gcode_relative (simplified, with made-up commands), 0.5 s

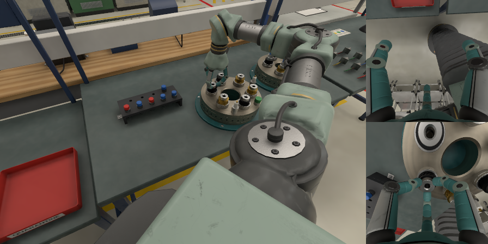R 346 -645 120, 1 0 -100, -90 43 -1, 25, tips 0 -20 145, 19 10 145, -17 10 145. L 355 128 364, 0 0 -100, 0 -100 0, 142, tips 0 82 147, 71 -41 147, -71 -41 147. Base. Head -53 49. Camera 70 -62 584, 40 -53 -75, -80 -60 0

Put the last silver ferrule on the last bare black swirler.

T1 G91 G1 X1.4 Y-0.1 Z10.4 A0.0 B0.0 C0.0 S29.3
T1 M100 (thumb) 0.0 -30.9 16.0
T1 M100 (index) 37.8 19.9 27.1
T1 M100 (middle) -36.1 21.8 26.9
T2 G91 G1 X0.4 Y-0.7 Z0.0
